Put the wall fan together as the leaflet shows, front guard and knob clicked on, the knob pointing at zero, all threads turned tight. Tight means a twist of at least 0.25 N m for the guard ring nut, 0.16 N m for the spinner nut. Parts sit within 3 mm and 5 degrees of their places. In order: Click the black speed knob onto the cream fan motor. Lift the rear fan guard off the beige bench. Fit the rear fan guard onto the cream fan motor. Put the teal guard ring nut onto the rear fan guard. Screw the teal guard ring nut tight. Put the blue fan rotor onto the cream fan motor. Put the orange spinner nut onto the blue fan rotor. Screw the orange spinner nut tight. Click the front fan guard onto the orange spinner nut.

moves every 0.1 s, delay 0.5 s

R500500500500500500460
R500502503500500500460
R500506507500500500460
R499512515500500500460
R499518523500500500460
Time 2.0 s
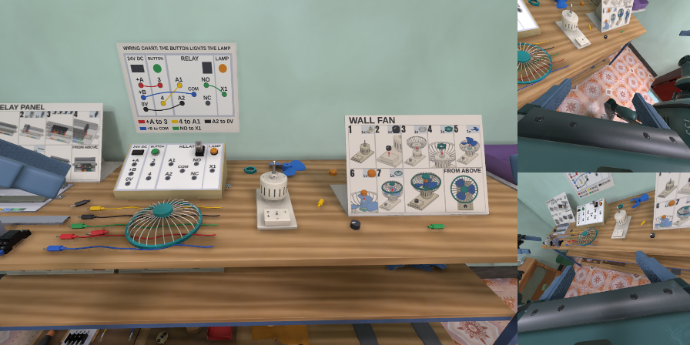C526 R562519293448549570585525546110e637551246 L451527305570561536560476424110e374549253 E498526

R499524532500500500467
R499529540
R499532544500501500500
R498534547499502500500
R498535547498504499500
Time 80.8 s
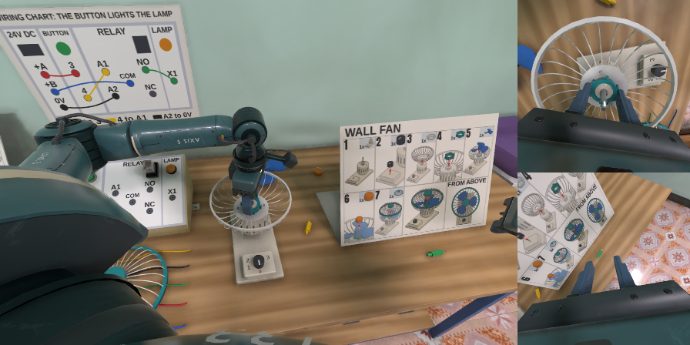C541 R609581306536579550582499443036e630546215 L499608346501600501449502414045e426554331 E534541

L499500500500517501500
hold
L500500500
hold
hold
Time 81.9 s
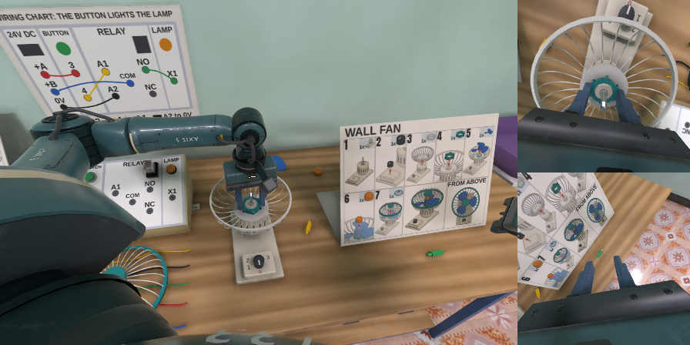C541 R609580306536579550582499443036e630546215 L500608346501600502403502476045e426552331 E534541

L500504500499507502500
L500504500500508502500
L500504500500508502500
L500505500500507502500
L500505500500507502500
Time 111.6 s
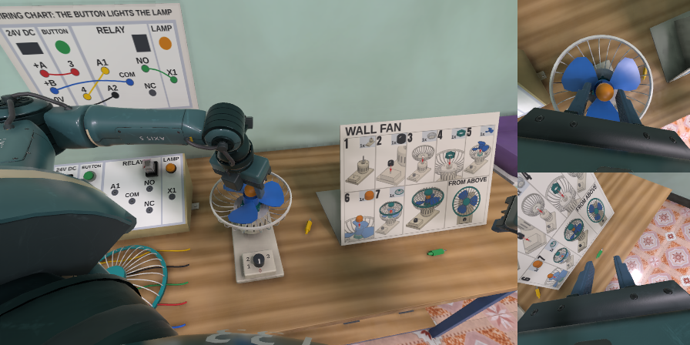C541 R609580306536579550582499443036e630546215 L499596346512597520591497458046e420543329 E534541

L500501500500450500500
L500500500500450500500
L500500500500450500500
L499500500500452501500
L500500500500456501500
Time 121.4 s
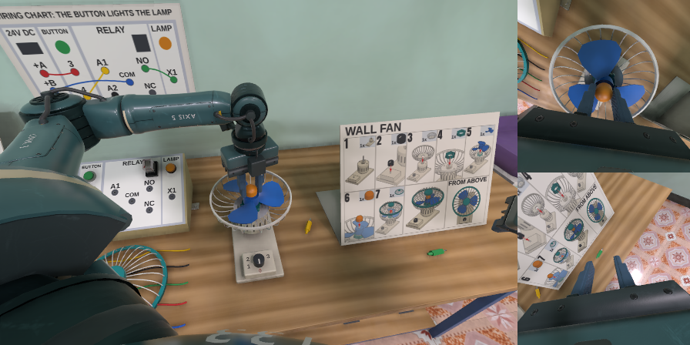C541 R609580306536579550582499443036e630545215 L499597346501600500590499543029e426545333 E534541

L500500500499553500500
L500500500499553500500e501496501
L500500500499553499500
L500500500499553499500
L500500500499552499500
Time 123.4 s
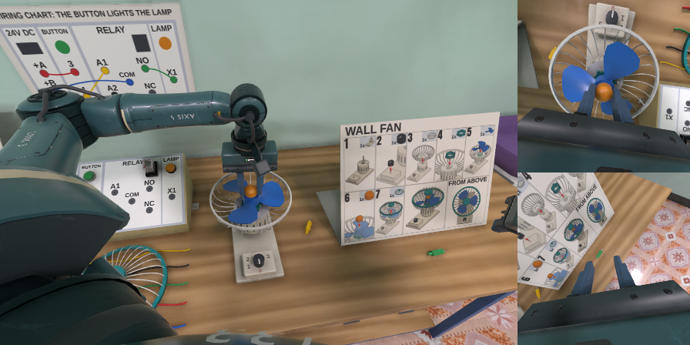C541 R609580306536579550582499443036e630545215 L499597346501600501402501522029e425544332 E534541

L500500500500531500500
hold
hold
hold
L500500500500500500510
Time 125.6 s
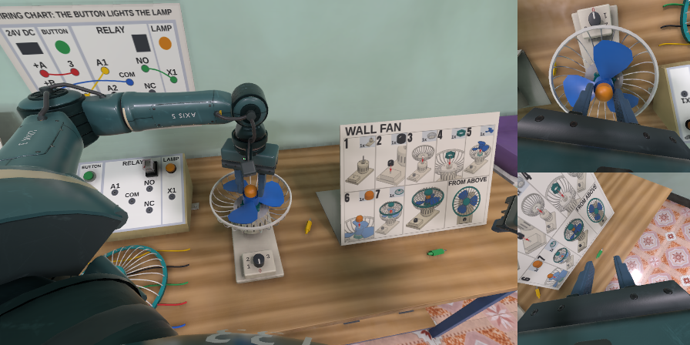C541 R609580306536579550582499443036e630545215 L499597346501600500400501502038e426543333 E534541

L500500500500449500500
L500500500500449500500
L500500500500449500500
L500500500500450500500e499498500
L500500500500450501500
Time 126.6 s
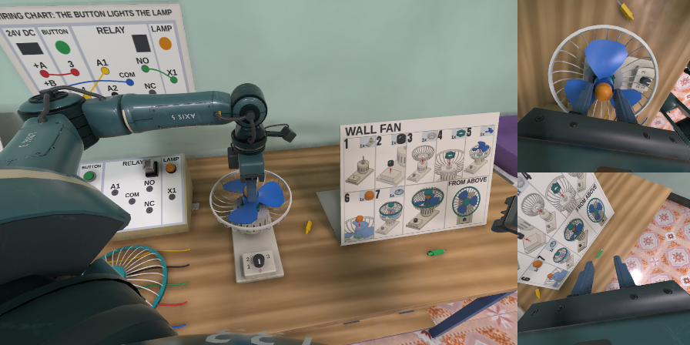C541 R609580306536579550582499443036e630545215 L500597346501600499541499409038e426544333 E534541

L500500500500450500500
L500500500500450500500
L500500500500456500500
L500500500500467500500
L500500500500480500500
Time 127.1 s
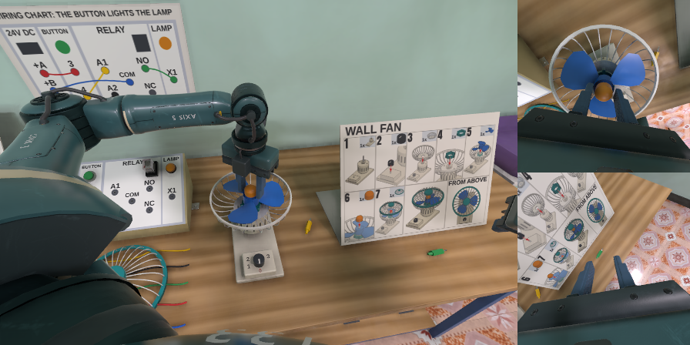C541 R609580306536579550582499443036e630545215 L499597346500600500596500471038e426544333 E534541

L500500500500491500500
hold
hold
L500500500500501500462
hold
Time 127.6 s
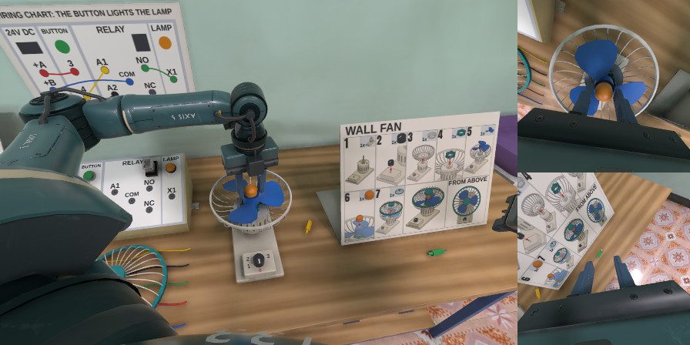C541 R609579306536579550582499443036e630545215 L499597346501600500592499540038e426545333 E534541

hold
hold
L500500500500512500500
L500500500500533500500
L500500500500547500500e499497500
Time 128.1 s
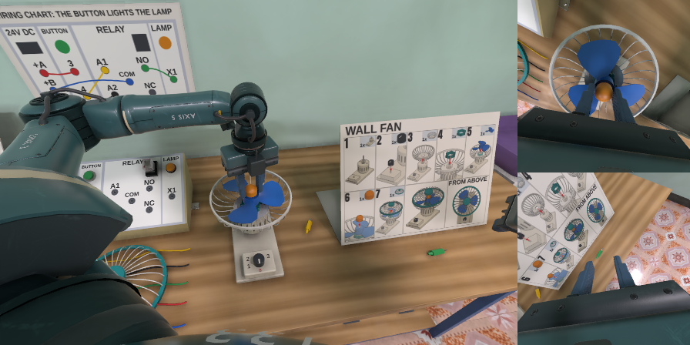C541 R609579306536579550582499443036e630545215 L499597346501600500591499541029e426545333 E534541

L500500500500552500500
L500500500500552499500
L500500500500552499500
L500500500500553499500
L500500500499553499500
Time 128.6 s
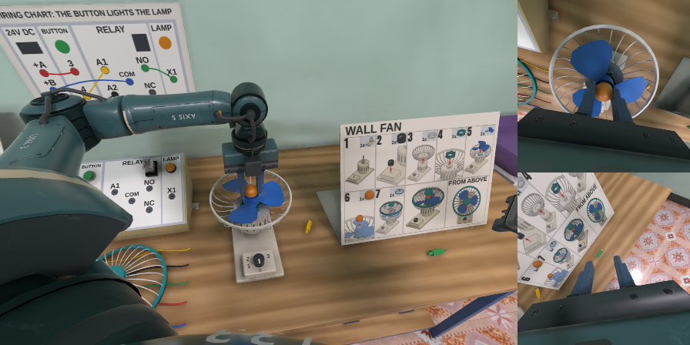C541 R609580306536579550582499443036e630546215 L499597346501600500600499491028e426545333 E534541

L500500500499552500500e501497501
L500500500499553499500
L500500500499553499500
L500500500499553500500
L500500500499552500500
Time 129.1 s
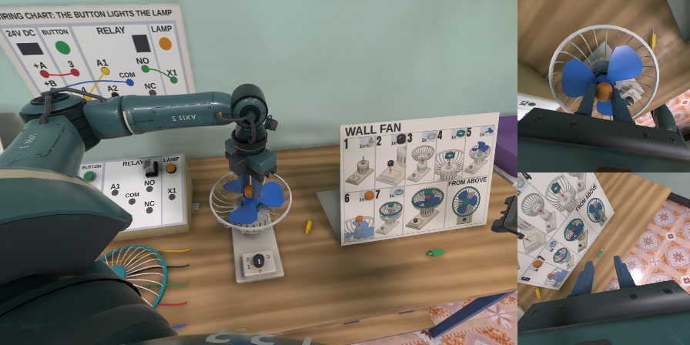C541 R609580306536579550582499443036e630545215 L499597346500600500547500412028e426545333 E534541

L500500499499552500500
L500500499499552500500e500498500
L500500499499553500500
L500500499499553500500
L500500499499553500500
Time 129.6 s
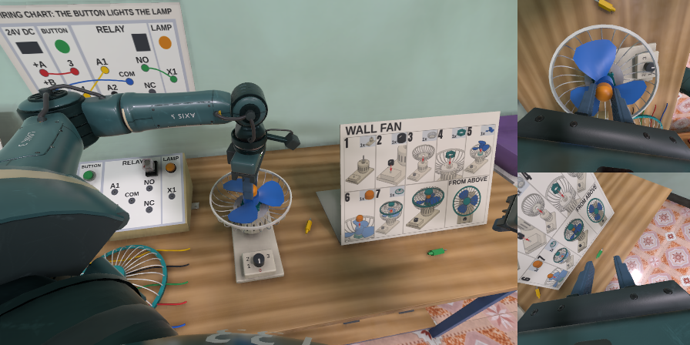C541 R609579306536579550582499443036e630545215 L499597346501600501460501408028e426543333 E534541

L500500499499553500500
L500500499499552501500e500496501
L500500499499552501500
L500500499499553500500
L500500499499553500500
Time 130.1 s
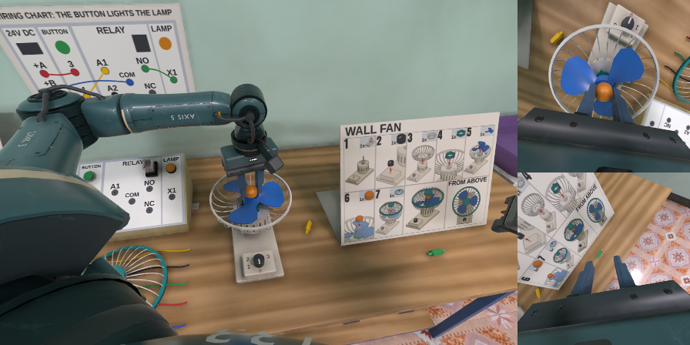C541 R609580306536579550582499443036e630545215 L499597346501600501400501493028e425544333 E534541

L500500499499553500500
L500500499499541500500
L500500500499520500500
hold
hold
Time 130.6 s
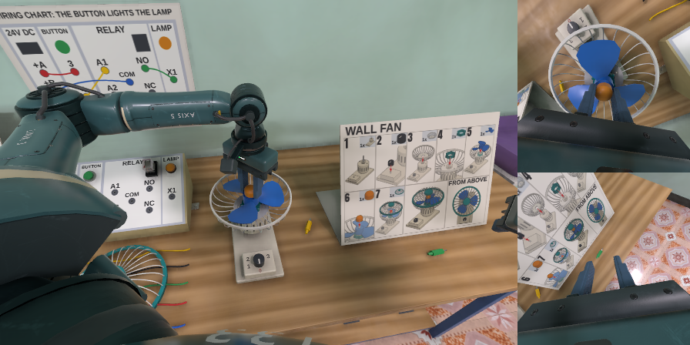C541 R609580306536579550582499443036e630545215 L499597346501600500432501573028e425542333 E534541

L500500500499499500510
hold
hold
hold
L500500500500497500500
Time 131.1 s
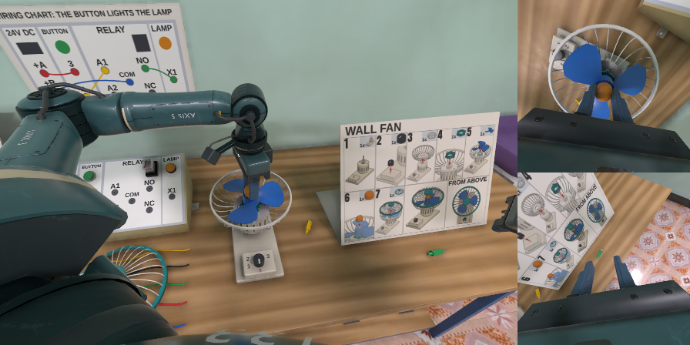C541 R609580306536579550582499443036e630545215 L500597346501600500463500593028e426543333 E534541

L500500500500479500500
L500500500500460500500
L500500500500451501500e499499500
L500500500500450501500
L500500500500450500500
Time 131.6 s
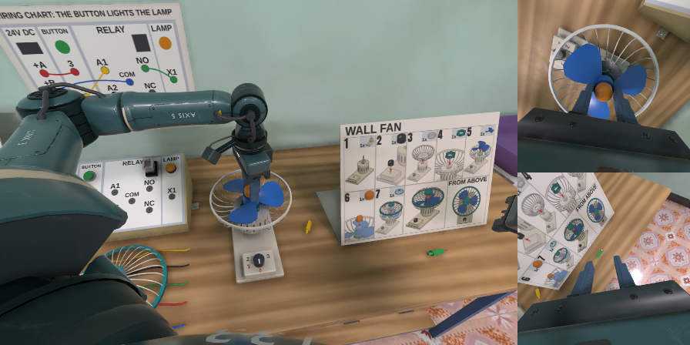C541 R609580306536579550582499443036e630545215 L500597346501600500461501592038e426543333 E534541

L500501500500449500500
L500500500500449500500
L500500500501449501500e501498501
L500500500501450501500
L500499500500450500500
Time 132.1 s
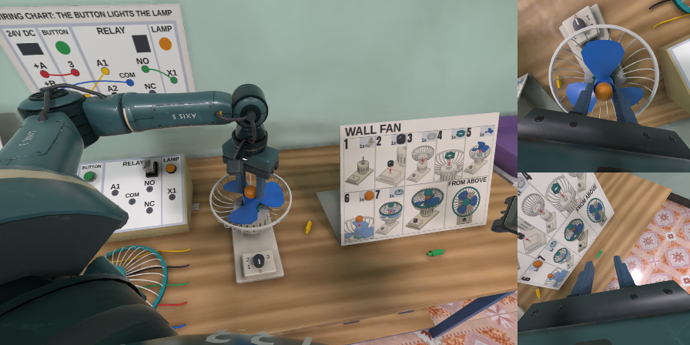C541 R609580306536579550582499443036e630546215 L499597346501600499405501531038e426543333 E534541

L500500499500450500500
L500501500500449500500
L500500500500449500500
L500500500500449500500
L500500500501450501500e499498500
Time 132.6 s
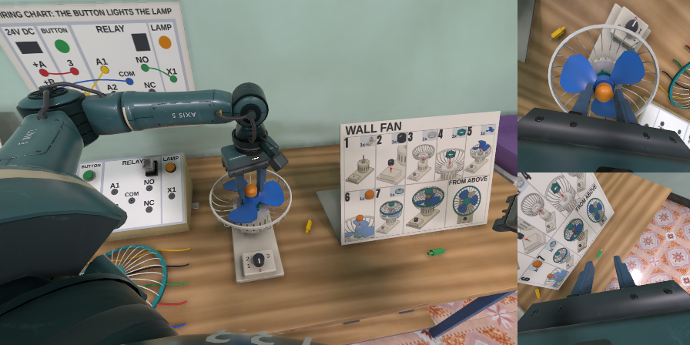C541 R609579306536579550582499443036e630545215 L500597346501600500420500440038e426543333 E534541

L500500500501449501500
L500500500500450500500
L500500500500450500500
L500500500500449500500
L500500500500449500500
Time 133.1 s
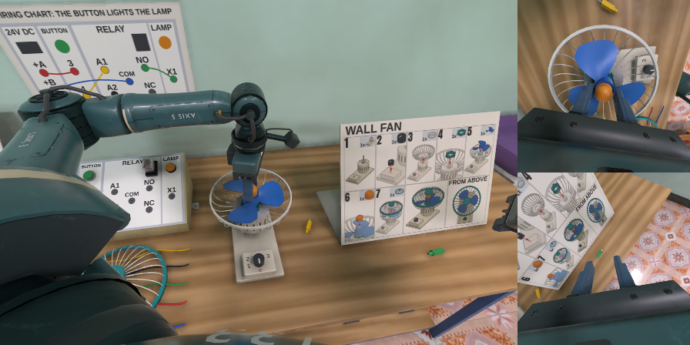C541 R609580306536579550582499443036e630545215 L499597346501600500504500400038e426544333 E534541

L500500500500450501500
L500500500500450501500e502498501
L500500500501450500500
L500500500501451500500
L500500500500461500500
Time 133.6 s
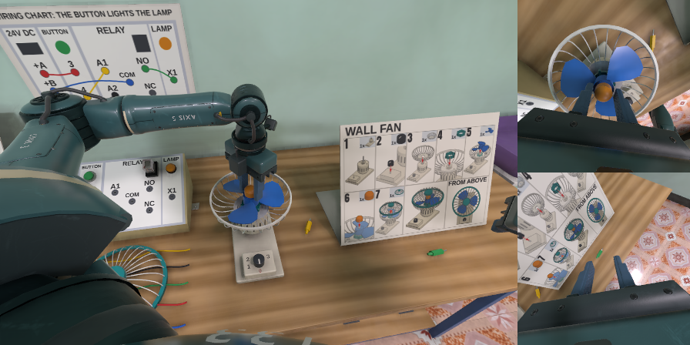C541 R609580306536579550582499443036e630545215 L500597346501600499584499446038e426545333 E534541

L500500500500473500500
L500500500500486501500
hold
hold
L500500500500500499462
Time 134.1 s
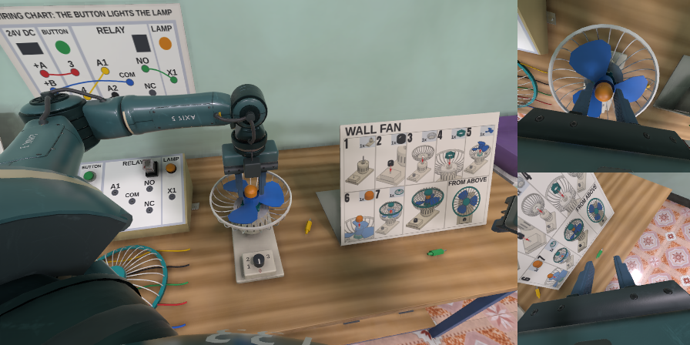C541 R609580306536579550582499443036e630545215 L500597346501600500594499534038e426545333 E534541

hold
L500500500500500500500
hold
L500500500500504500500
L500500500500522500500
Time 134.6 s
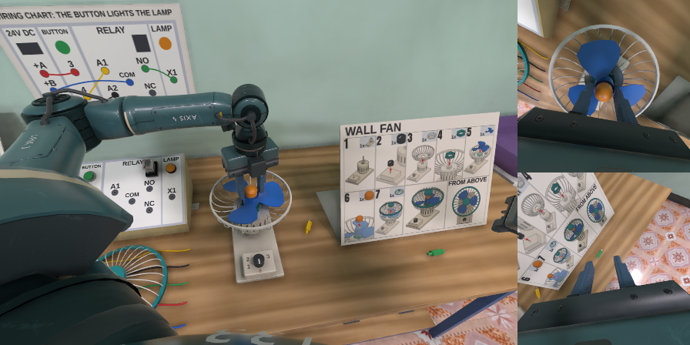C541 R609580306536579550582499443036e630545215 L499597346501600500591499542035e426545333 E534541

L500500500500542500500
L500500500500551500500
L500500500500553500500e501495501
L500500500499552500500
L500500500499552500500
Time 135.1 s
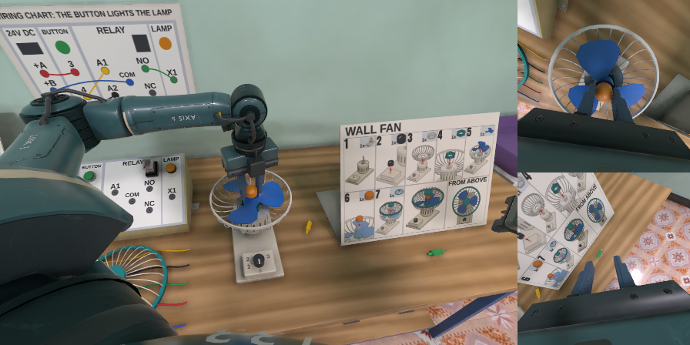C541 R609580306536579550582499443036e630545215 L499597346501600500596499528029e426545333 E534541

L500500500500553500500
L500500500500552499500
L500500500499552500500
L500500500499552500500
L500500500499553499500
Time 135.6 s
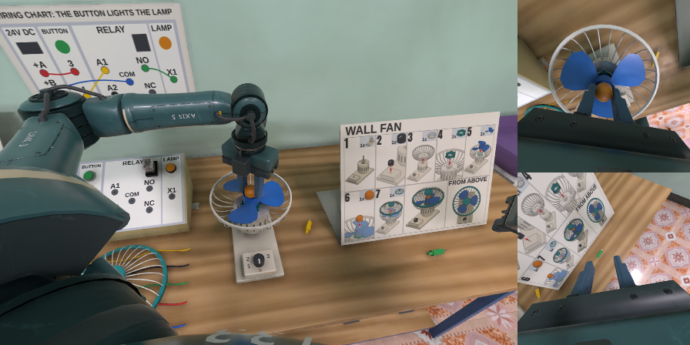C541 R609579306536579550582499443036e630545215 L499597346501600500577500437029e426544333 E534541

L500500500499553499500
L500500500499552500500e499497500
L500500499499552500500
L500500499499553500500
L500500499499553500500
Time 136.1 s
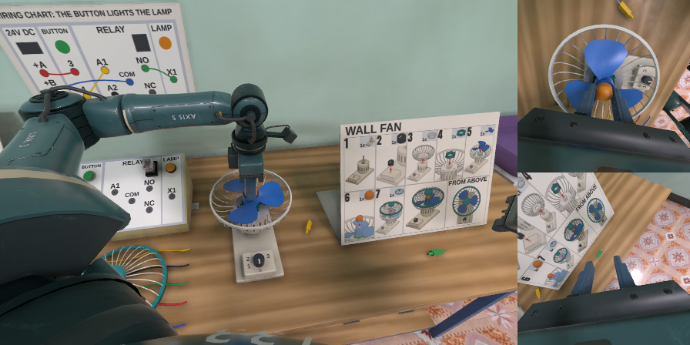C541 R609579306536579550582499443036e630545215 L499597346501600500489500401029e426544333 E534541

L500500499499553500500
L500500499499552500500
L500500499499552500500e502497501
L500500499499553501500
L500500499499553500500
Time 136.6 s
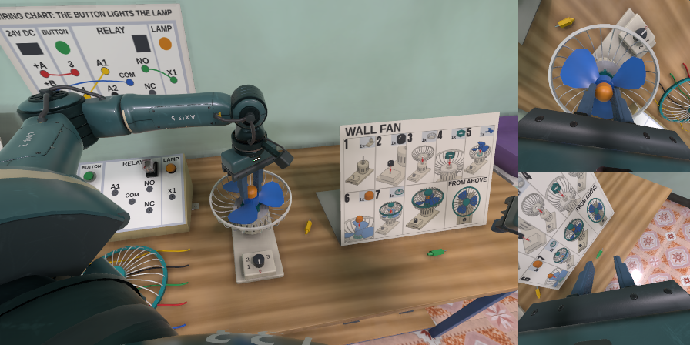C541 R609580306536579550582499443036e630545215 L499598346501600501411501455029e425544333 E534541

L500500499499553500500
L500500499499553501500
L500500499499549500500
L500500500499531500500
hold
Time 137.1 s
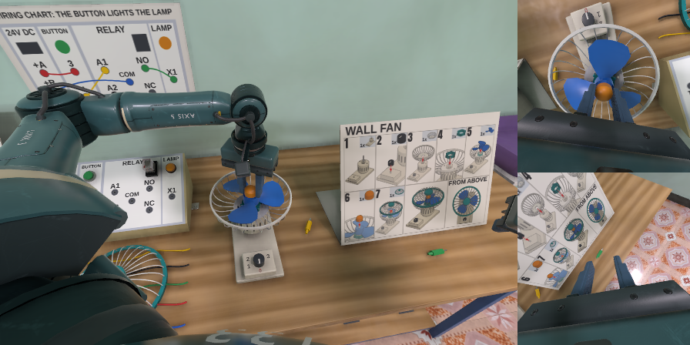C541 R609580306536579550582499443036e630545215 L500597346501600500413501550029e425543333 E534541

hold
hold
L500500500500500500510
L500500500500500500509
hold
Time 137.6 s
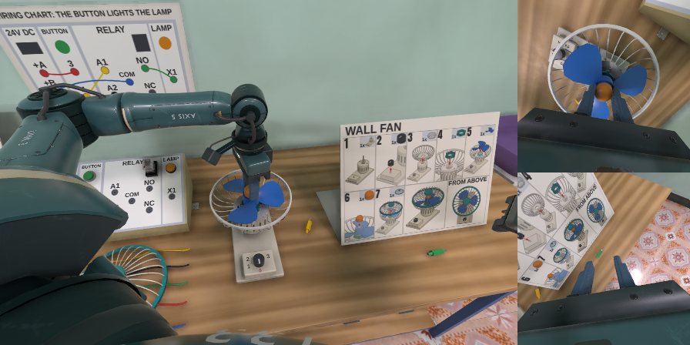C541 R609580306536579550582499443036e630545215 L500597346501600500463500593029e426543333 E534541

hold
L500500500500488500500
L500500500500468500500e499497500
L500500499500454500500
L500500500500450500500
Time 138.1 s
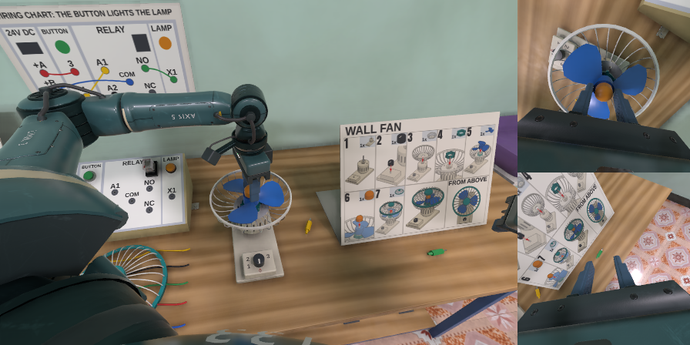C541 R609580306536579550582499443036e630545215 L500597346501600500463500593038e426543333 E534541

L500500500500450501500
L500500500500449500500
L500500500500449500500
L500500500500449500500
L500500500500449500500e500498500
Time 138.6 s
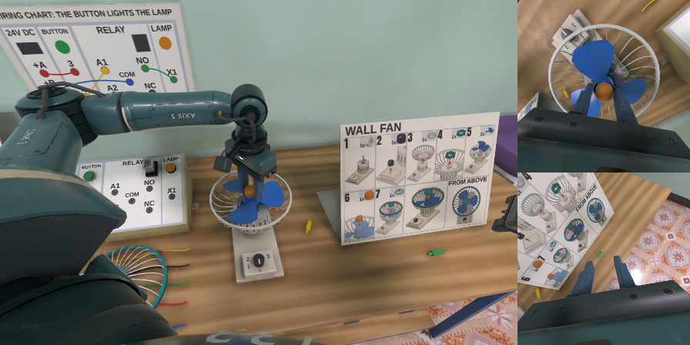C541 R609580306536579550582499443036e630545215 L499598346501600500417501556038e426543333 E534541

L500500500500450500500
L500500500500450500500
L500501500500449501500
L500500500500449501500
L500499500501450500500
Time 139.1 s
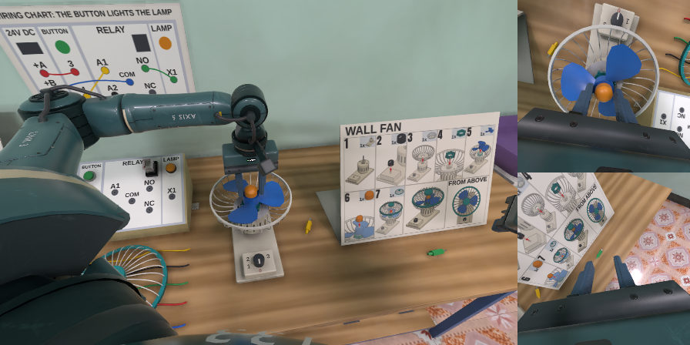C541 R609580306536579550582499443036e630545215 L499598346501600500410501456038e426543333 E534541

L500500500501450500500
L500500500500449500500e499497500
L500500500500449500500
L500500500500450501500
L500500500500450501500
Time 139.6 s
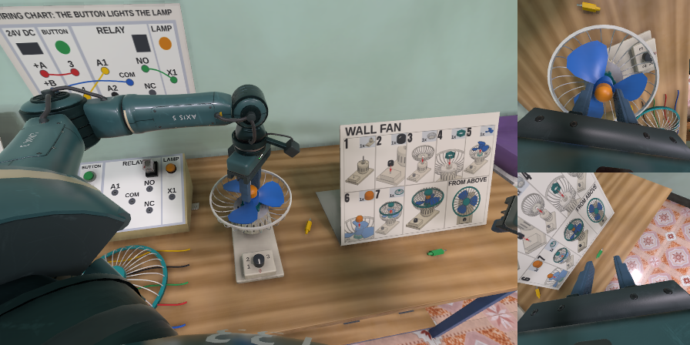C541 R609580306536579550582499443036e630545215 L499598346501600500475500403038e426544333 E534541

L500500500500449500500
L500500500500449500500
L500500500500449501500
L500500500501450501500
L500500500501450500500e500498500
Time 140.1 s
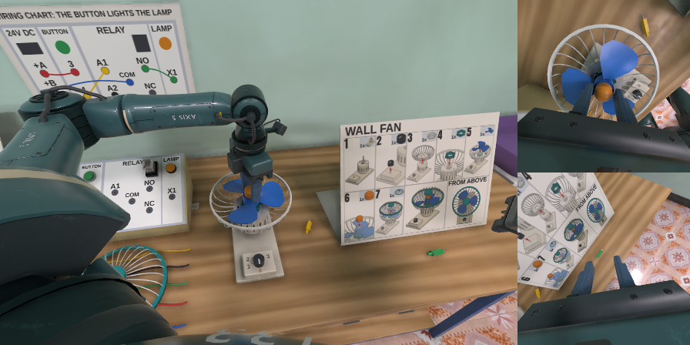C541 R609580306536579550582499443036e630545215 L500598346501600500565499424038e426544333 E534541

L500500500500456500500
L500500500500466500500
L500500500500480500500
L500500500500492500500
hold
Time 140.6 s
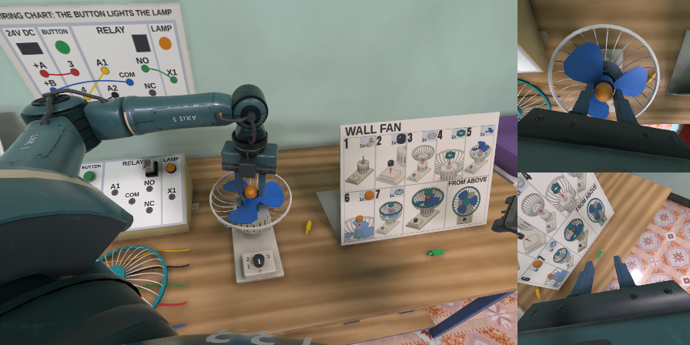C541 R609580306536579550582499443036e630545215 L500598346501600500599499517038e426545333 E534541

hold
L500500500500500500462
hold
hold
hold
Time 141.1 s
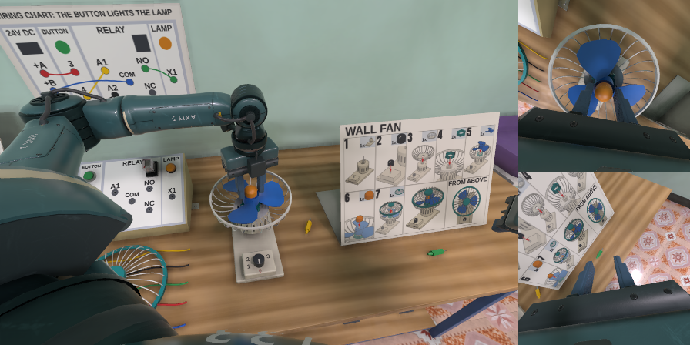C541 R609580306536579550582499443036e630545215 L500598346501600500591499542038e426545333 E534541

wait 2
L500500500500512500500
L500500500500534500500
L500500500500549500500
L500500500500553500500
L500500500500553500500
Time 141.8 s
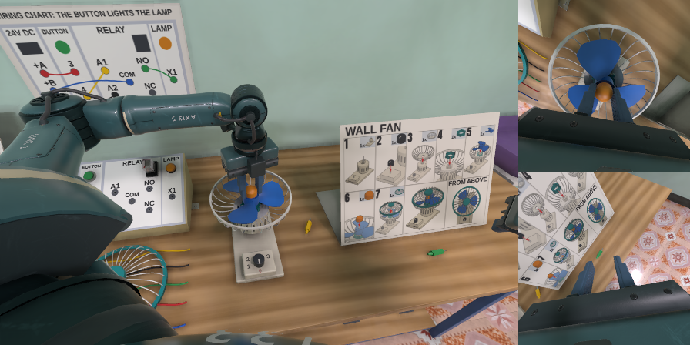C541 R609580306536579550582499443036e630545215 L500598346501600500591499542028e426545333 E534541

L500500500500553500500
L500500500499554500500e501496501
L500500500499554500500
L500500500500554499500
L501500500499554499500
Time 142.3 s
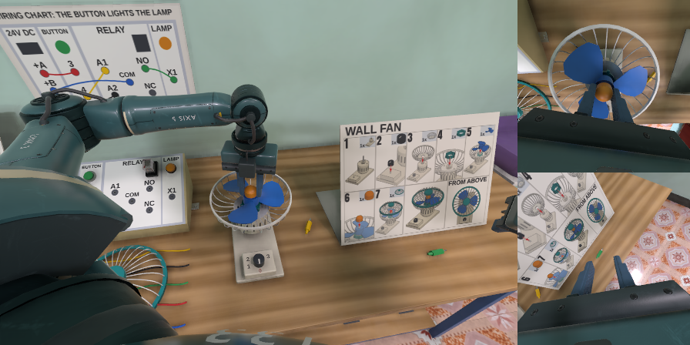C541 R609580306536579550582499443036e630545215 L499598346501600500595499470028e426545333 E534541

L501500500499553500500
L501500500499554499500
L501500500499554499500
L500500499499554500500e499497500
L500500499499554500500
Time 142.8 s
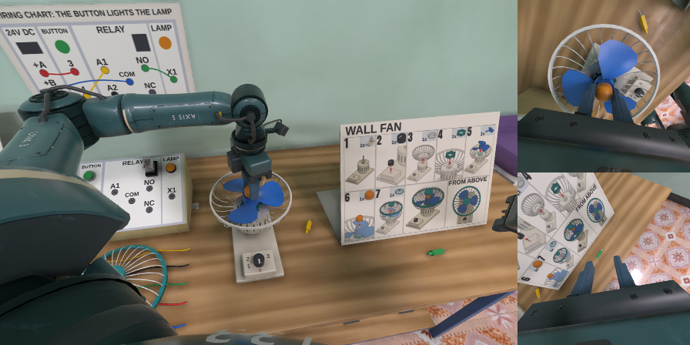C541 R609579306536579550582499443036e630545215 L499597346501600500525500403028e426544333 E534541

L500500499499554500500
L500500499499554500500
L500500499499553500500
L500500499499547500500
L500500499499537501500
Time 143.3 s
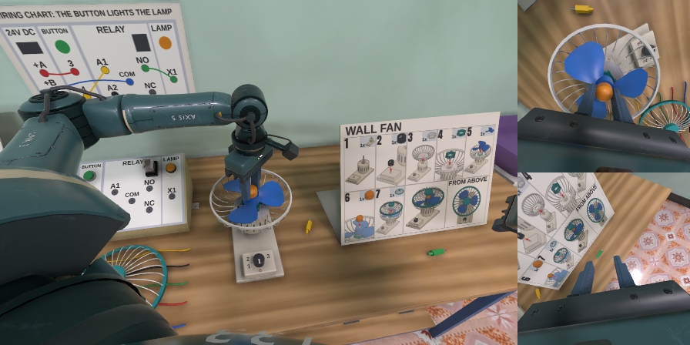C541 R609580306536579550582499443036e630545215 L499598346501600501431501428028e426543333 E534541

L500500499499524501500
Le501496501
hold
hold
hold
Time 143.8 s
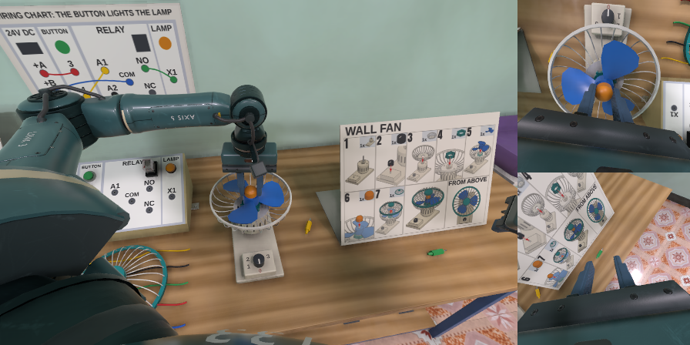C541 R609580306536579550582499443036e630545215 L499598346501600501401501513028e425544333 E534541

L500501499499502500500
L500502499499504501500
L500503499500506501500
L500504499500507500500
L500504499499507500500
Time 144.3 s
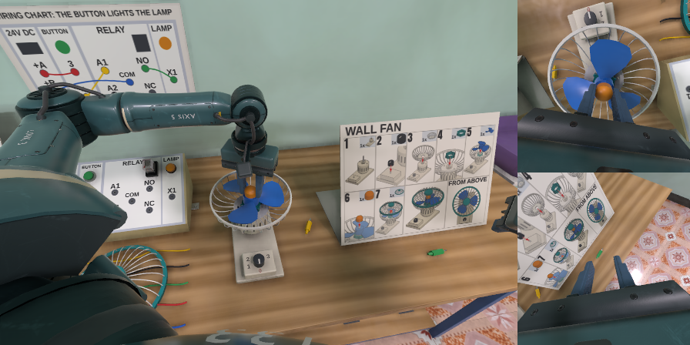C541 R609580306536579550582499443036e630545215 L500598346501600500404501528028e425543333 E534541

L500504499499507500500
L500504499500507500500
L500504499500506500500
L500504499499506501500
L500504499499507501500
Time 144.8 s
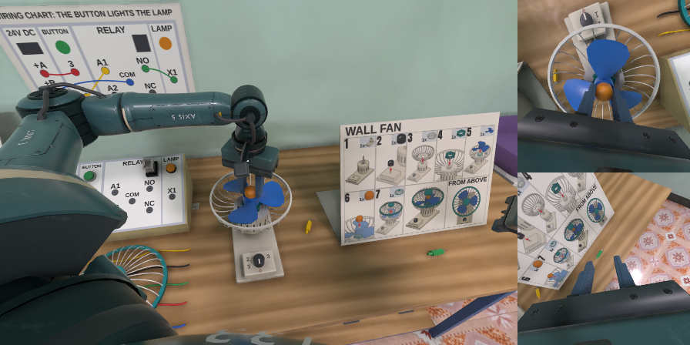C541 R609580306536579550582499443036e630545215 L500598346501600500407501537028e426543333 E534541

L500504499500507500500
L500504499500507500500
L500504499499507500500
L500504499499507500500
L500504499499506500500
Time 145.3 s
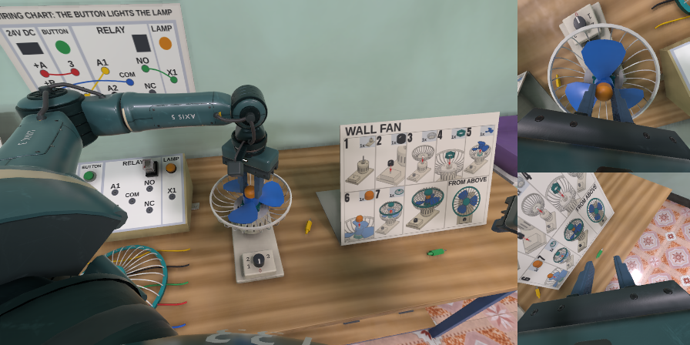C541 R609580306536579550582499443036e630545215 L500598346501600500412501548028e426543333 E534541

L500504499499504500500
L500504499500503500500
L500504499500503500500
L500504499499503500500
L500504499499503500500
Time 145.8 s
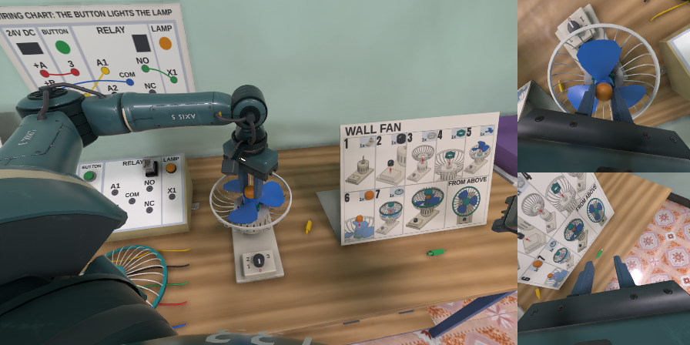C541 R609580306536579550582499443036e630545215 L500598346501600500420501560028e426543333 E534541

L500504499499503500500
L500504499499503500500
hold
L500505499499502500500
L500504499499503500500
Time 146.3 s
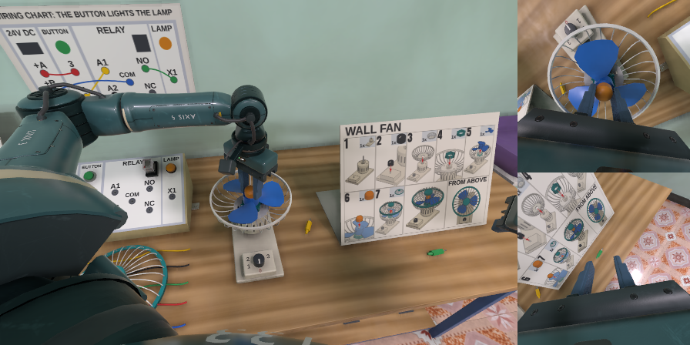C541 R609580306536579550582499443036e630545216 L500598346501600500423501563028e426543333 E534541

L500504499499503500500
L500504499499503500500
L500504499499503500500
L500504499499503500500
L500504499499503500500
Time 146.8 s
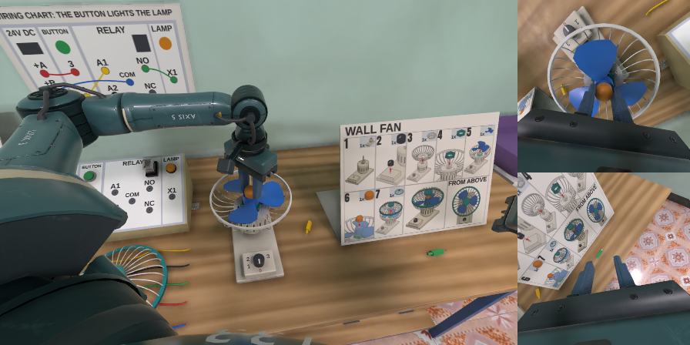C541 R609580306536579550582499443036e630545216 L500598346501600500425501566028e426543333 E534541

L500504499499503500500
L500505499500503500500
L500504499500503500500
L500504499499503500500
L500500500500499500500
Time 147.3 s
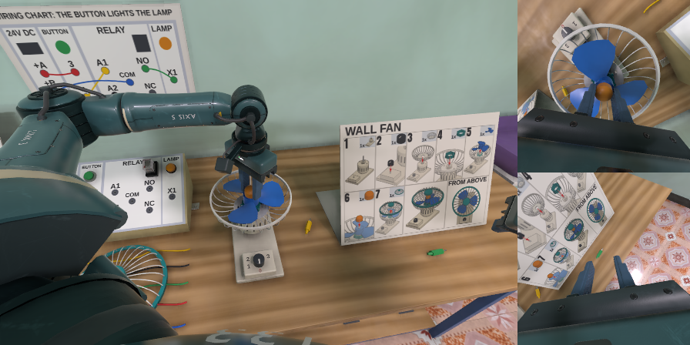C541 R609580306536579550582499443036e630545216 L500598346501600500428501569028e426543333 E534541

hold
hold
hold
hold
L500500500500499500518
